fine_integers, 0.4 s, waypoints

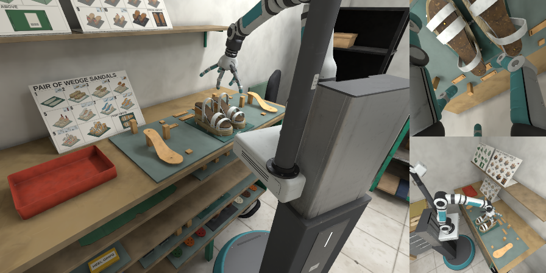R 571 56 219, 23 10 -97, 90 37 25, 158, tips 0 -119 127, 48 -16 147, 69 95 129, -69 95 129, -48 -16 147. Base. Camera -402 577 543, 79 -35 -51, -39 -92 2
57078,5560,21889,16672,24827,3211,15810,0,-11891,12668,4818,-1576,14707,6872,9485,12936,-6873,9484,12936,-4819,-1576,14707,0,0,0

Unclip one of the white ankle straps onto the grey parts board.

57422,5033,18326,16816,24614,3183,15810,0,-11898,12656,4810,-1571,14713,6896,9511,12876,-6896,9511,12876,-4810,-1571,14713,0,4,0
